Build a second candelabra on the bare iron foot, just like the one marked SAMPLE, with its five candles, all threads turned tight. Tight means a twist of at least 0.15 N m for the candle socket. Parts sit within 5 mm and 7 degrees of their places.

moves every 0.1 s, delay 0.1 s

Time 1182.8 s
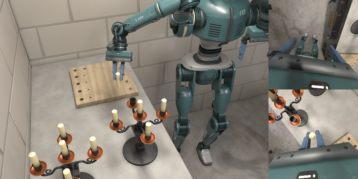C539 R479663467493587452401500515019e550581486 L618635462500600500401500489110e685594492

R532483463500489499500e526498503
R523496474499490500500
R513508486499492500500
R505509494
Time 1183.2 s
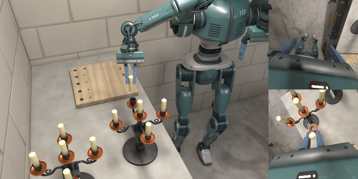C539 R493657451501587451400500498019e561580487 L618635462500600500401500489110e685594492

hold
hold
hold
hold
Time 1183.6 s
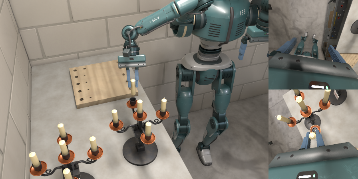C539 R495659450503587451400501495019e561581487 L618635462500600500401500489110e685594492

hold
hold
R499502495
R498504490
R498505488
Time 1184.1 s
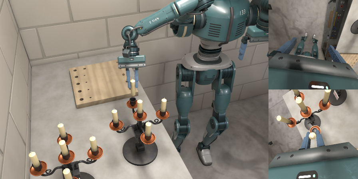C539 R494660448503587451400501495019e560582486 L618635462500600500401500489110e685594492

R498505490
R499503494
hold
hold
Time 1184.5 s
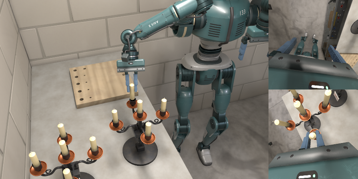C539 R493662445503587451400501495019e559584484 L618635462500600500401500489110e685594492

hold
R500500500501500499500
hold
R500502500
R501503500500499500500
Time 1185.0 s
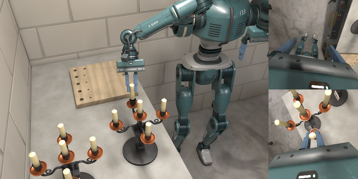C539 R493662445504587452400502495019e559584484 L618635462500600500401500489110e685594492

R501505500
R500505500
R500505500
R500505500
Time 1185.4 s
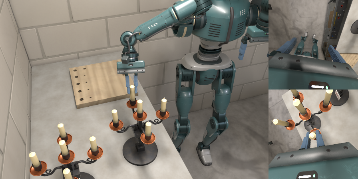C539 R494664444504587452400502494019e558585484 L618635462500600500401500489110e685594492

R500505500
R500504500
R500504499
R500505499
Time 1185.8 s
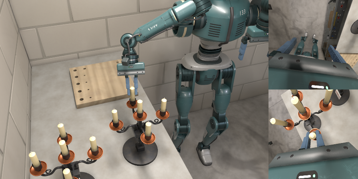C539 R494666444504587452400502494019e558586483 L618635462500600500401500489110e685594492

R500505500
R500505500
R500504500
hold
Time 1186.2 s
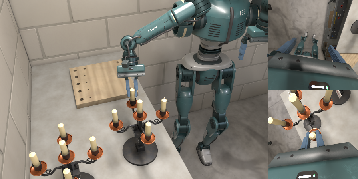C539 R494668444504587452400502494019e558587482 L618635462500600500401500489110e685594492

hold
hold
R500501499500500500531
hold
hold
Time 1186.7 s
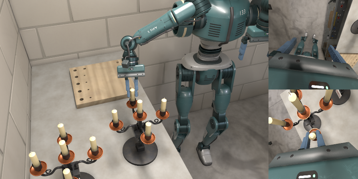C539 R494668444504587451400501494026e557587482 L618635462500600500401500489110e685594492

hold
R500499501
hold
R500496502
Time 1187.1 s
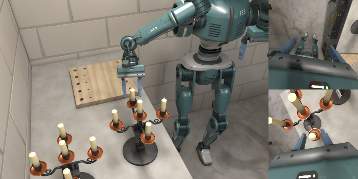C539 R494668444504587451400501494050e557587482 L618635462500600500401500489110e685594492

R500490505
R499481510
R499472515
R495477520
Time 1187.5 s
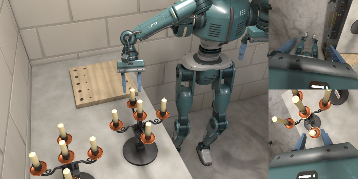C539 R493662448504587451400501494050e558584484 L618635462500600500401500489110e685594492

R487490523
R478501528e477492505
R472505534e469493506
R470504539e465494507
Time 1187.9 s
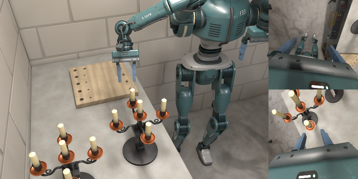C539 R487658459504587451400501494050e554580488 L618635462500600500401500489110e685594492

R470504540
R471504537
R473504534
R478503528
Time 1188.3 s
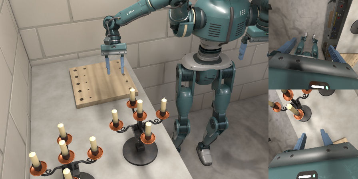C539 R473660476504587451400502494050e538578491 L618635462500600500401500489110e685594492

R485502520
R491501512
hold
hold
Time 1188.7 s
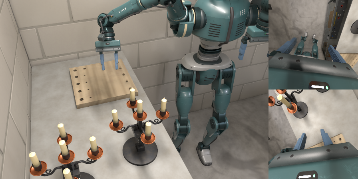C539 R468661484504587451400502494050e529578494 L618635462500600500401500489110e685594492

hold
hold
hold
hold
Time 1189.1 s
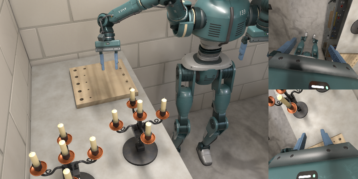C539 R468661484504587452400502494050e529578494 L618635462500600500401500489110e685594492

hold
hold
hold
hold
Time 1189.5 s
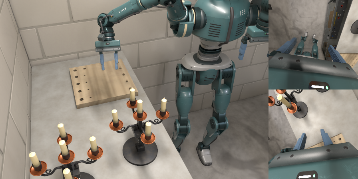C539 R468661484504587452400501494050e529578494 L618635462500600500401500489110e685594492

done
